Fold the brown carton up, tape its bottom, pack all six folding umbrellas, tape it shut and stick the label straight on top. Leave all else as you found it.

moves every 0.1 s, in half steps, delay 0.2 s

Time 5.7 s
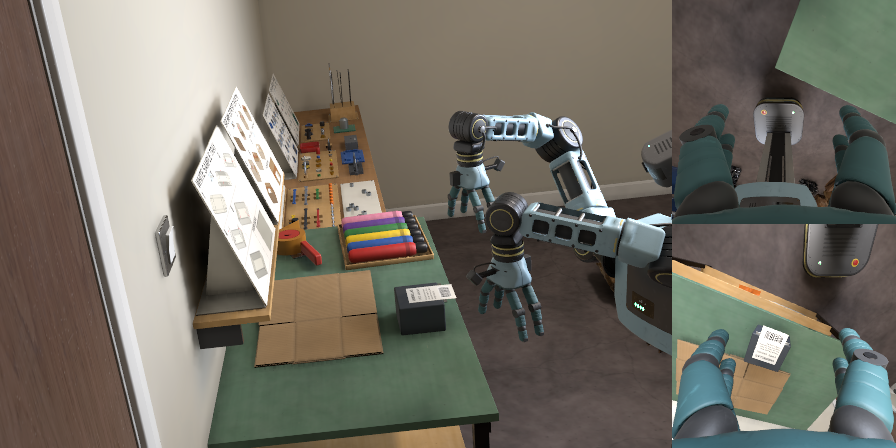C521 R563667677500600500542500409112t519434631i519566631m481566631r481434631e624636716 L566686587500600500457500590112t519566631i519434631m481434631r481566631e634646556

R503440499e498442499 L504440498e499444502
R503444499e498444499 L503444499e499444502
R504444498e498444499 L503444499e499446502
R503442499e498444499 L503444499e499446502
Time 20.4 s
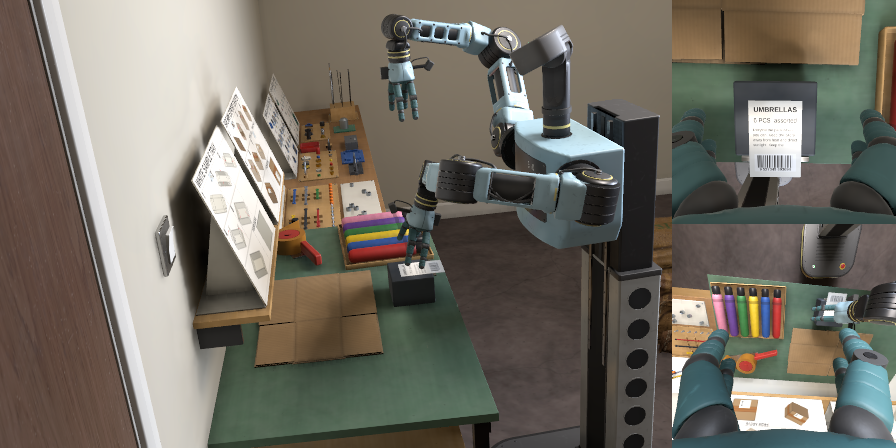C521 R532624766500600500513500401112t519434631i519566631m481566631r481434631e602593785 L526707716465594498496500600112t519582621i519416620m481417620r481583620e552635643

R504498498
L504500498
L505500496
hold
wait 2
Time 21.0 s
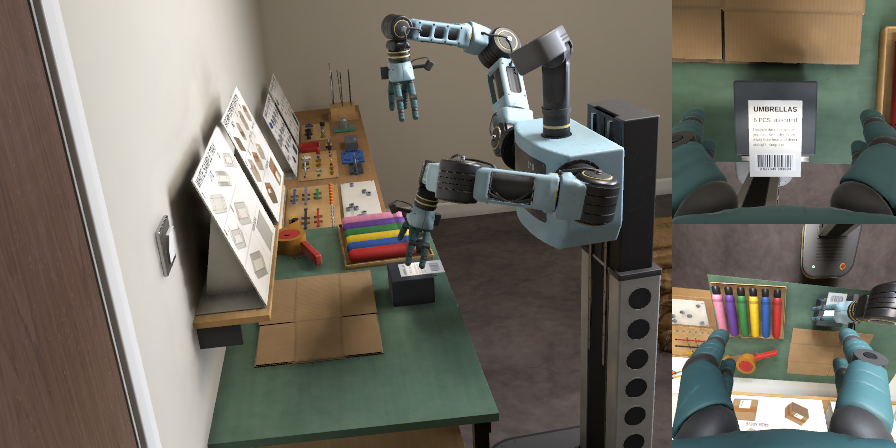C521 R532624766500600500513500401112t519434631i519566631m481566631r481434631e602593785 L527707715465594498496500600112t519582621i519416620m481417620r481583620e552635642

hold
Lt500499501i500503502m500503502r500498502
Lt500493505i500508506m500508506r500492506
Lt500487509i500514509m500514509r500487509
Lt500486509i500515509m500514509r500485509
Lm500511506
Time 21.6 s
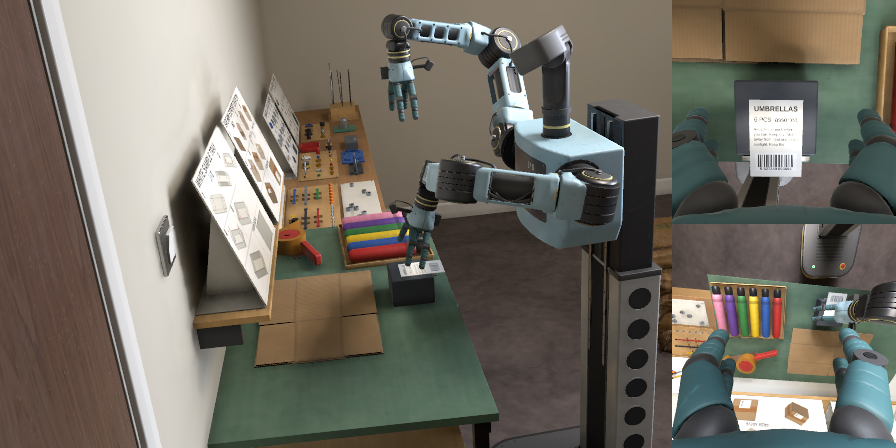C521 R532624766500600500513500401112t519434631i519566631m481566631r481434631e602593785 L527707715465594498496500600112t519573627i519425626m481426627r481575627e552635642

hold
hold
hold
R493512489462500507500t500506500i500494500m500494500r500506500 L494484491527488486500t500494500i500507500m500507500r500493500
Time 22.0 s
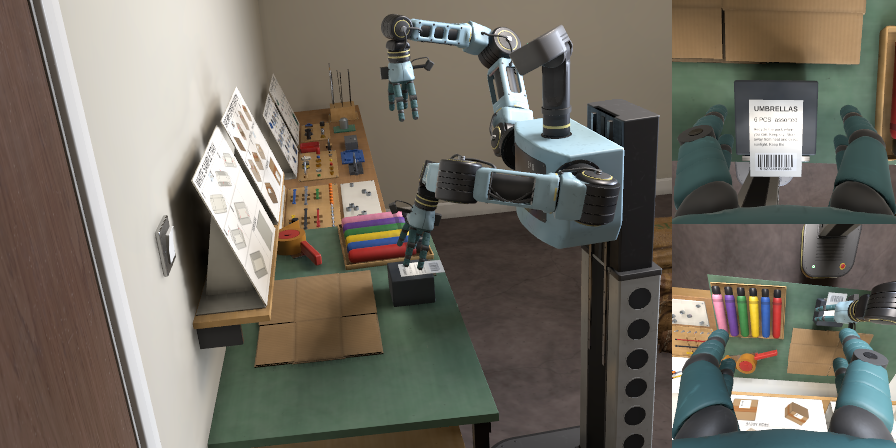C521 R532624766500600500513500401112t519434631i519566631m481566631r481434631e602593785 L527707715465594498496500600112t519566631i519433631m481433631r481567631e552635642

R483526478426502513500t500512500i500488500m500488500r500512500 L486472484557476472500t500488500i500513500m500513500r500488500
R473542467395506513500t500512500 L477466476579464460500t500489500i500512500m500512500r500488500
R466550460386510509500t500511500i500489500m500489500r500511500 L474468474585458454500t500489500i500512500m500512500r500489500
R459558448383514498500t500511500i500489500m500489500r500511500 L472474469586454453500t500489500i500512500m500512500r500489500
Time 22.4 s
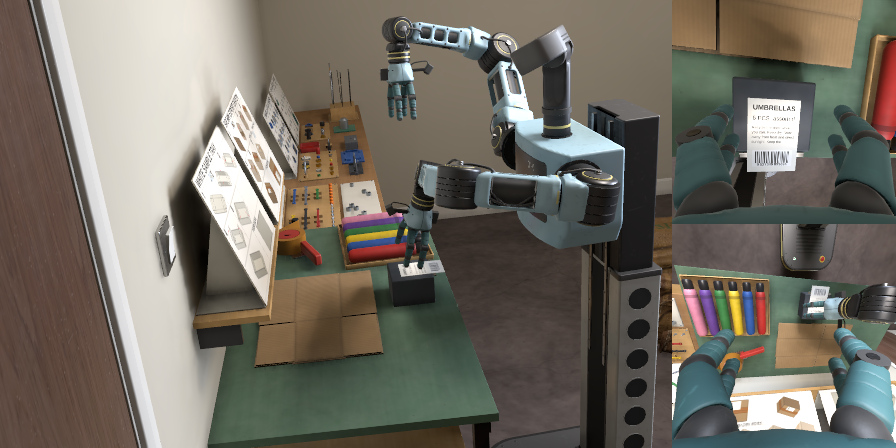C521 R530627763495595469513470405095t519445631i519556632m481556632r481444632e603603794 L525704714475595518484478596096t519556631i519444631m481444631r481556631e549637630

R454564438384518489500t500511500i500489500m500489500r500511500 L473478467585452451500t500489500i500512500m500512500r500489500
R448570428387524477500t500511500i500489500m500489500r500510500 L476484464583450450500t500489500i500511500m500512500r500489500
R444574420391528467500t500511500i500489500m500489500r500510500 L477490462581448449500t500489500i500511500m500512500r500489500
R442580419396536459500t500504500i500490500m500490500r500510500 L478496460578446447500t500489500i500512500m500512500r500489500
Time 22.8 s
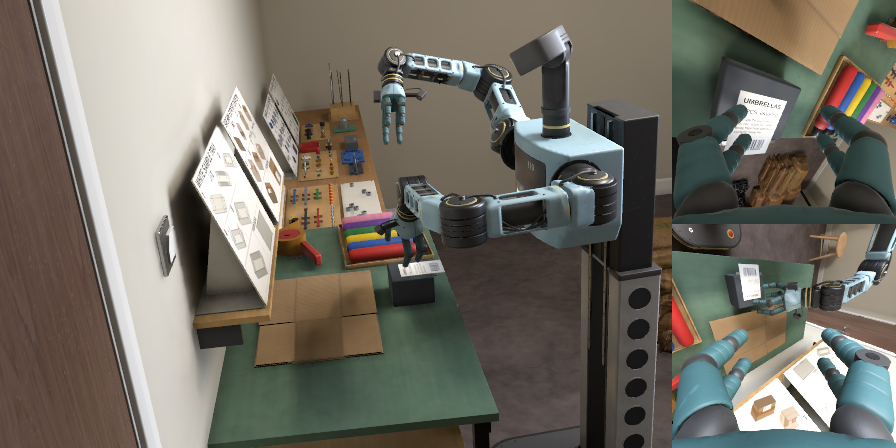C521 R522637753492556418503417444070t519458631i519544632m481544632r481456632e600625806 L521700711490582556451447569070t519543631i519457631m481457631r481544631e551650607

R439584420399542454500t500505500i500496500m500496500r500504500 L478502460578444447500t500488500i500512500m500512500r500489500
R436586418406548446500i500496500m500496500r500504500 L479506458576442446500t500488500i500512500m500512500r500488500
R434588414415550440500t500503499i500496499m500496499r500503499 L480510457573440447500t500494500i500505500m500505500r500488500
R431592410427550431500t500507498i500488498m500488498r500511498 L480514457572438446500t500495500i500506500m500506500r500494500
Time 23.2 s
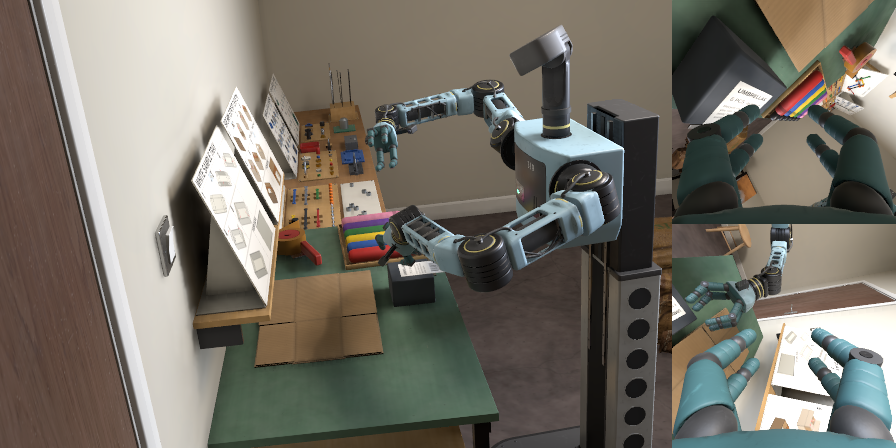C521 R510650737478499403470405508054t519466631i519536632m481536632r481464632e596634808 L517699705487550585417447518039t519527632i519472631m481473631r481530632e559665592

R432592408440548427500t500500499i500499500m500499500r500502500 L481516455572438446500t500498499i500502499m500502499r500498499
R432592408455544425500t500498500i500502500m500502500r500499500 L483520456570438445500t500494498i500508498m500508498r500494498
R432592408469538424500 L484522454570436445500t500499500i500501500m500501500r500499500
R431590407482530423500 L484526454568434444500t500497499i500505499m500505499r500494499
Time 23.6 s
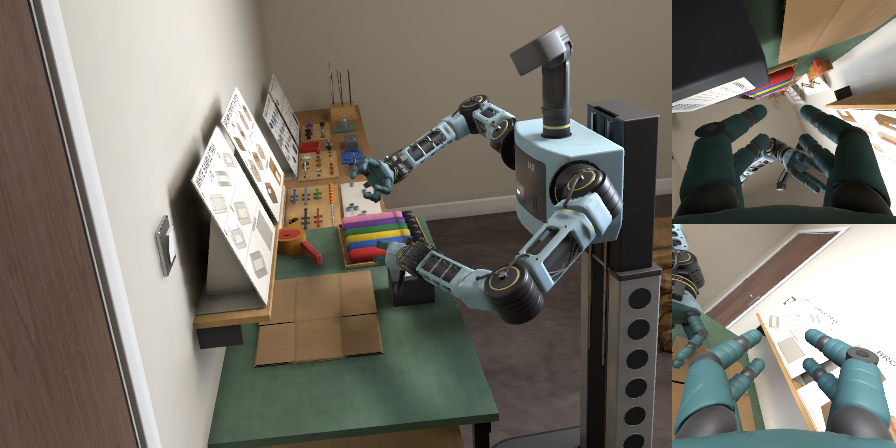C521 R497664722449481416444433549049t519467630i519532631m481532631r481467631e587646807 L513701698467522592407477472029t519522630i519477630m481478630r481523631e571678584

R432588408492522422500 L484528454567434445500t500501501i500499501m500499501r500500501
R435580412503512424500 L487528457563436448500
R439574417512504425500 L489528460557438451500
R446562428517498431500e407492453 L492526464548446457500r500501500
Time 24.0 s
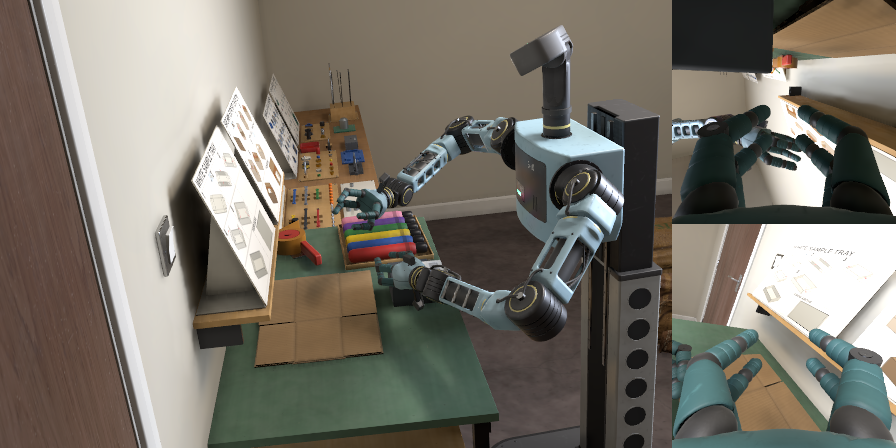C521 R487677708437499423429461559052t519466631i519534631m481534631r481466631e575660802 L510705692443506582420516442029t519522631i519477631m481478631r481522631e580686582

R451550446521496440500e407450456 L493522470539454463500e524534515
R457540459525494449500 L495520474533460469500e518530516
R461536468524492454500 L497516479530464471500
R461540461526490455500 L497518479531462470500
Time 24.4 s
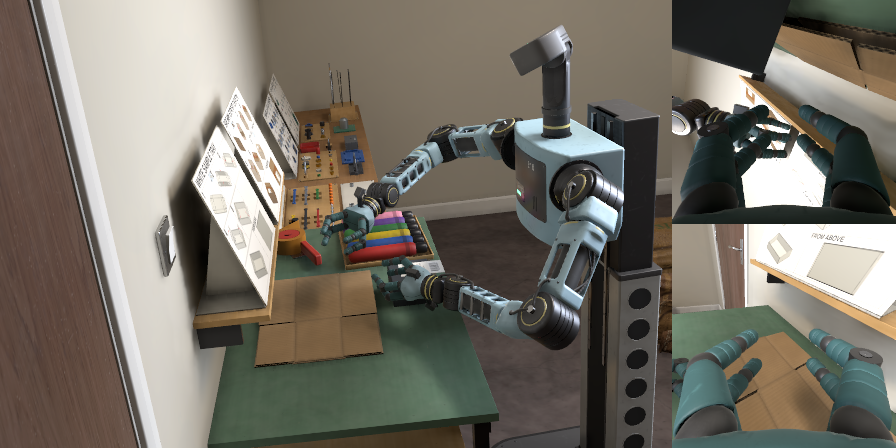C521 R477689697444531423417484554052t519466631i519534631m481534631r481466631e561657795 L507709686421503562448550431030t519523631i519477631m481477631r481523631e585692584

R450554445530488453500 L494522472539452461500
R439570429532490456500 L492526467545440450500
R432584417526494469500 L493528465549432444500
R433596418517500485500 L494528468549430436500e510542567
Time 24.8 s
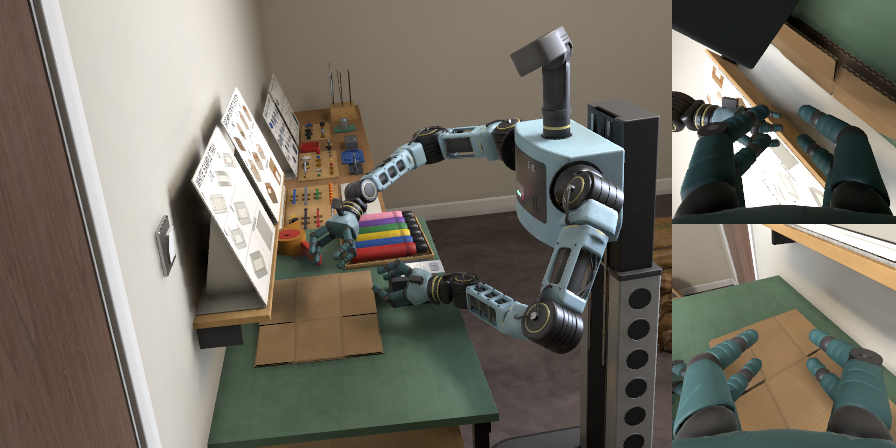C521 R470697689459553426412497547052t519466631i519534631m481534631r481466631e548657782 L506712682411510544475570433030t519523631i519477631m481477631r481523631e588697589

R437606428 L498526473549430434500e503538575
R448606444 L499524476548432431500e495532580
R466594464 L500522477547434428500e492526585
R485578483 L501524475546436427500
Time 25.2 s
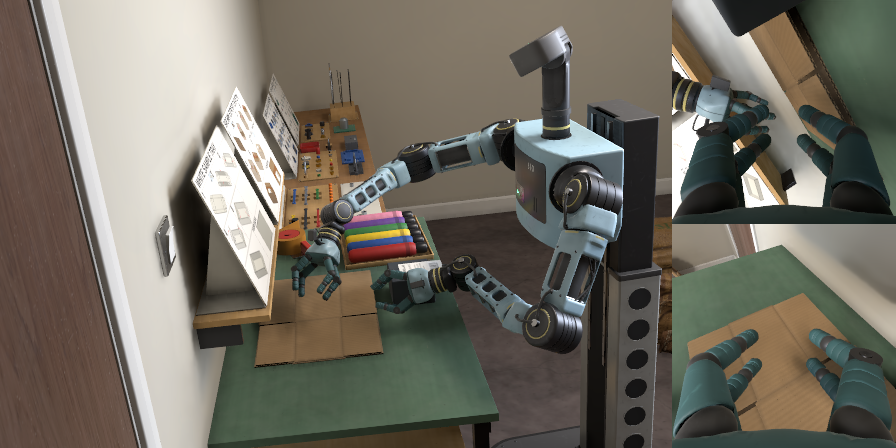C521 R460713677465561429411501545052t519466631i519534631m481534631r481466631e539664762 L505717676408535514526586456030t519523631i519477631m481477631r481523631e589704600

R493562496 L505532470545442429500
R499548502 L507534469541450438500
R501530503502502501500 L508524476528468459500
hold
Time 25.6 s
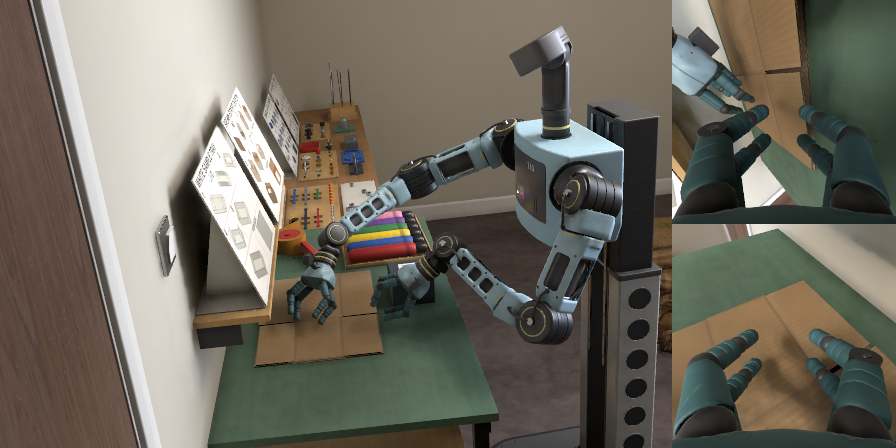C521 R457725675464561429411501546052t519466631i519534631m481534631r481466631e539671754 L505723671427568499568573493030t519523631i519477631m481477631r481523631e589707612

hold
L501502498
hold
hold
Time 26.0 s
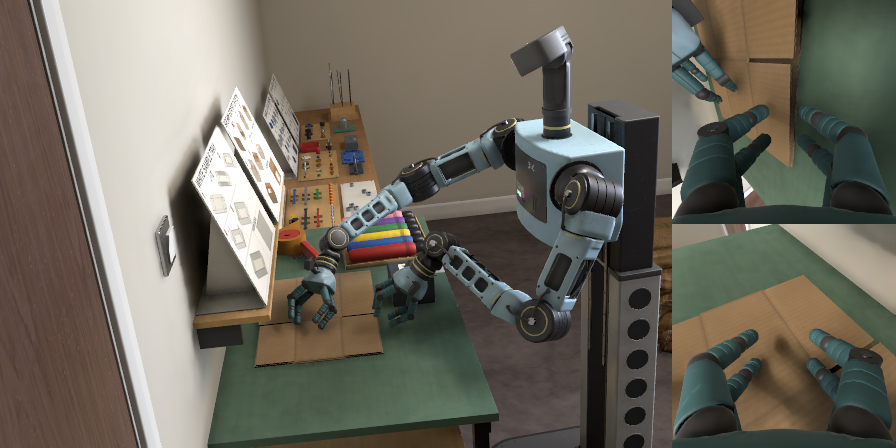C521 R457726674463561430411499546052t519466631i519534631m481534631r481466631e539672754 L506725669433574499574567503030t519523631i519477631m481477631r481523631e589707614

R502508501m500500501 L496510500497498501500
R502514501 L490524501
L478526501
Rm500501501 L469518500
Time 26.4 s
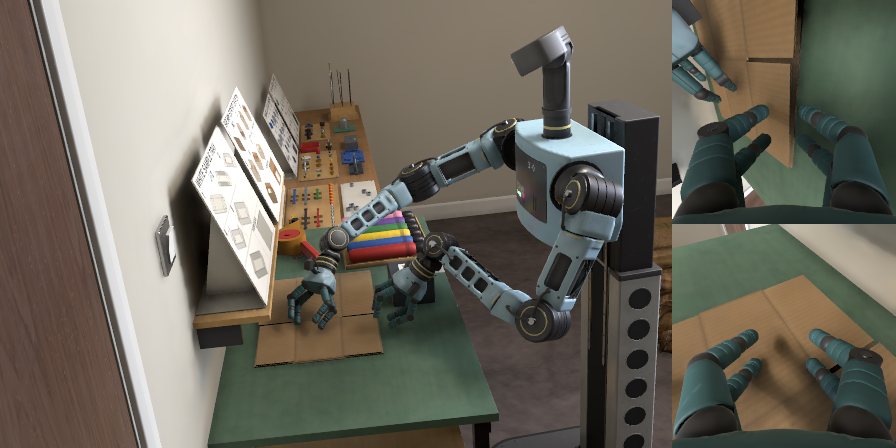C521 R457726674463561430411499546052t519466631i519534631m481533631r481466631e539672753 L505726669433574497574567503030t519523631i519477631m481477631r481523631e589707614

L461508499
L459502498
Rm500502501 L468500499
L482498498
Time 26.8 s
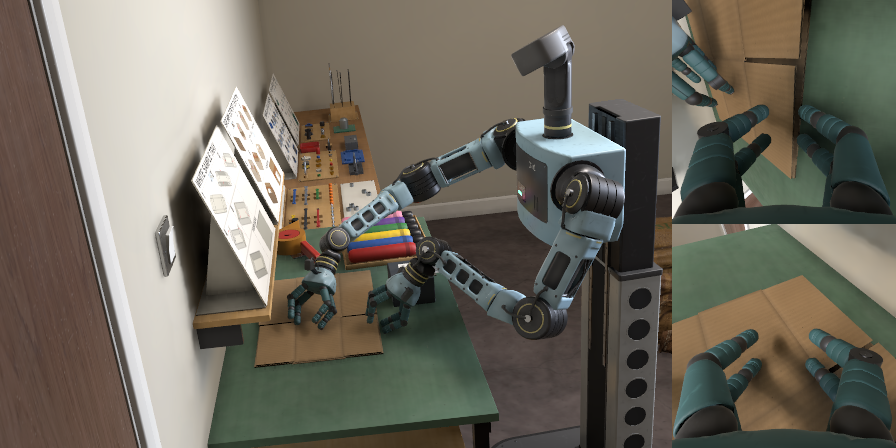C521 R457726675462561430412498547052t519466631i519534631m481533631r481466631e539672753 L499729669433574497574567503031t519524631i519477631m481477631r481523631e586706616

L488498497
L490496496
L491492499t500496499r500497500
Rm500499501r500499501 L491488499
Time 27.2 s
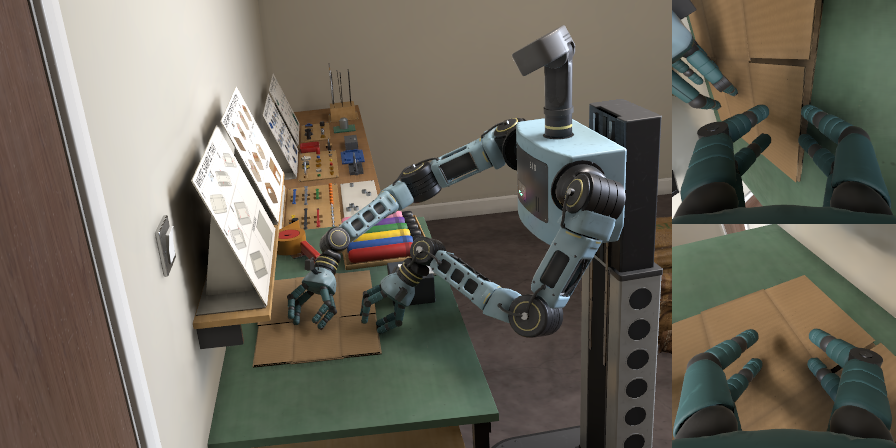C521 R457726674462561430411498547052t519466631i519534631m481536631r481467631e539672753 L498728669434575497575566502033t519526632i519477631m481477631r481525631e585706617

R503514502 L491484499t500494499r500496499
Rm500498501 L489482498t500495499i500504499m500504499r500495499
L487476499t500492498i500509498m500509498r500490497
Rm500496500 L484470499r500489497
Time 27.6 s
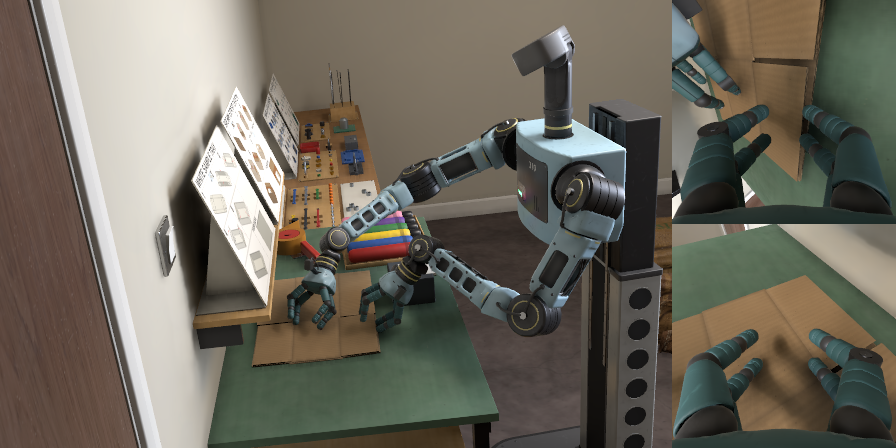C521 R457726674462561430412498547052t519466631i519534631m481537632r481467631e539672753 L497726669434575497575566502034t519527632i519477631m481478631r481526632e584705617

Rr500497500 L483464501t500499500i500497501m500496501r500499500
L481458500i500494501m500493501e475486503
Rm500495500 L478454498
L472450499
